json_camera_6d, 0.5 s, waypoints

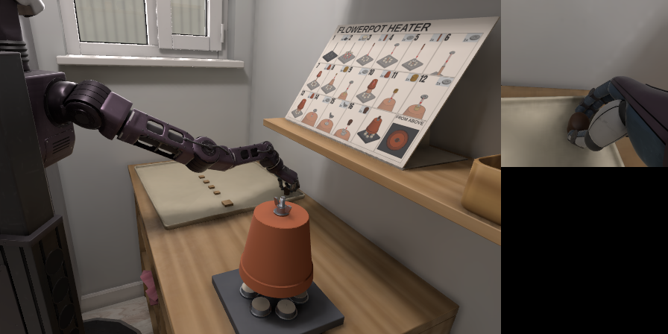R 144 83 1194, 1 78 63, 99 9 -13, 22, tips 13 20 105, 20 54 106, 5 55 105, -8 34 56, -18 33 50. Base. Camera 1319, 5 -93 -37
{"arm": {"position": [0.144, 0.083, 1.194], "rotation": [0.159, -0.623, 0.766, 0.987, 0.091, -0.130], "gripper": 0.022, "thumb": [0.013, 0.020, 0.105], "index": [0.020, 0.054, 0.106], "middle": [0.005, 0.055, 0.105], "ring": [-0.008, 0.034, 0.056], "little": [-0.018, 0.033, 0.050]}, "base": [0.000, 0.000, 0.000]}

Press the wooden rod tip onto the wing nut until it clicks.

{"arm": {"position": [0.144, 0.083, 1.194], "rotation": [0.159, -0.623, 0.766, 0.987, 0.092, -0.130], "gripper": 0.005, "thumb": [0.015, 0.046, 0.096], "index": [0.018, 0.042, 0.101], "middle": [0.005, 0.044, 0.101], "ring": [-0.008, 0.034, 0.051], "little": [-0.017, 0.033, 0.047]}, "base": [0.000, 0.000, 0.000]}
